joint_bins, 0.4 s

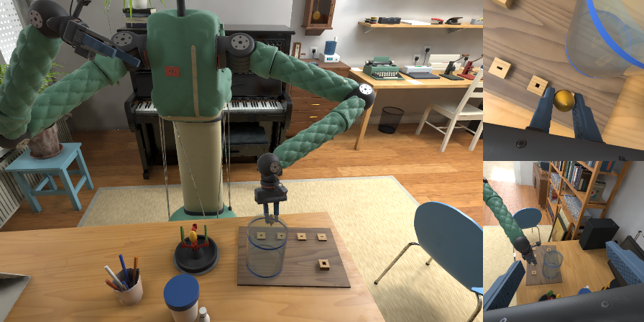R joints 58 39 -26 131 -90 69 -20, 608 -57 686, 26 89 -37, 91 -11 39, 110. L joints 52 70 -84 126 -142 68 78, 601 363 111, 37 7 -93, 20 -98 0, 24. Torso joints 791. Camera 1322 227 840, -84 2 -55, 2 100 2

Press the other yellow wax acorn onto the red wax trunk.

128 128 128 128 128 128 128 255 144 106 132 142 139 160 135 0 128
